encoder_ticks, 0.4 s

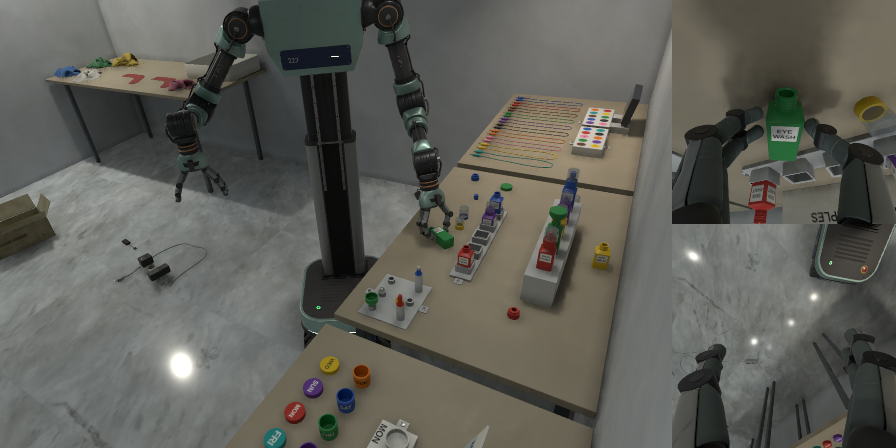R joints 0 38 109 39 -105 -90, 410 -387 222, 0 0 -100, -21 98 0, 126, tips 0 -75 146, 12 74 147, -12 74 147. L joints -8 14 88 5 -65 -60, 428 358 31, 27 15 -95, -47 88 0, 45, tips 0 31 145, 12 -31 146, -12 -30 147. Torso joints 901. Base. Camera 1658 141 897, -83 -7 -55, -3 100 -9
2049,2475,3293,2493,851,1021,126,0,-75,146,12,74,147,-12,74,147,1959,2205,3048,2103,1313,1367,45,0,31,145,12,-31,146,-12,-30,147,901,0,0,2048

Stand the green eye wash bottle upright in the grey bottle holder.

2048,2476,3294,2493,852,1022,126,0,-75,146,12,74,147,-12,74,147,1967,2202,3025,2101,1329,1364,21,0,25,144,12,-24,146,-12,-24,146,901,0,0,2048
